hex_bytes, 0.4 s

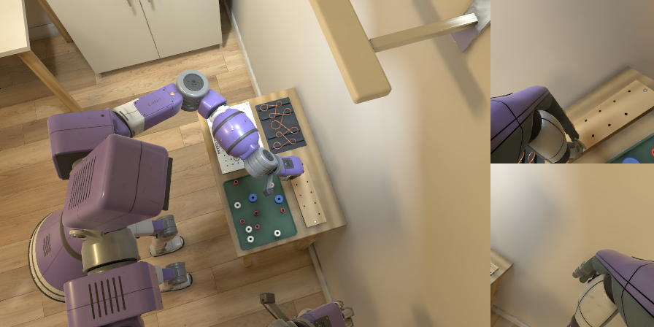R 157 896 -39, 0 100 0, 96 0 27, 96, tips 15 -12 123, 21 106 124, 4 106 125, -13 107 122. L 148 1209 372, 1 100 1, -96 1 -28, 0, tips 15 -37 124, 17 -55 125, 7 -44 63, -10 -42 56. Base. Camera 1298, 0 94 33, 100 0 0

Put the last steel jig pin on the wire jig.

800800800800800800000800800800800800800800800800800800800412A2880A800800800FFF80E7FA8028008008008017F27FC800800800800800800
